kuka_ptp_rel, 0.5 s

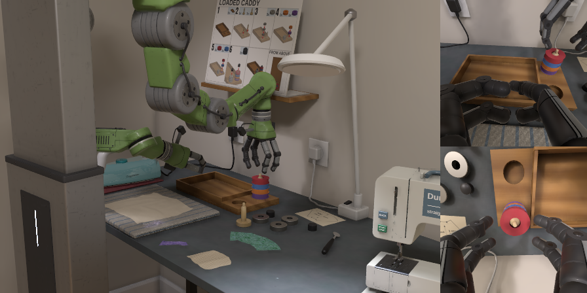R joints -12 11 39 53 133 130 63, 560 -94 125, 0 0 -100, 14 99 0, 57, tips 18 -36 147, 18 36 147, -18 36 146, -18 -36 146. L joints -49 -38 20 107 109 57 -39, 428 40 129, 89 -8 -44, -9 -100 0, 0, tips 0 0 147, 18 -11 108, -18 -11 108, -18 11 108. Torso joints 749. Base. Camera -906 -1354 665, 69 68 -24, 70 -71 0

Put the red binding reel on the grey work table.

R: PTP_REL {A1 -0.22, A2 0.33, A3 -0.56, A4 -0.04, A5 0.50, A6 -0.79, A7 0.89}
R: GRIP(56.9)
L: PTP_REL {A1 0.11, A2 0.00, A3 -0.01, A4 -0.01, A5 0.10, A6 -0.13, A7 -0.02}
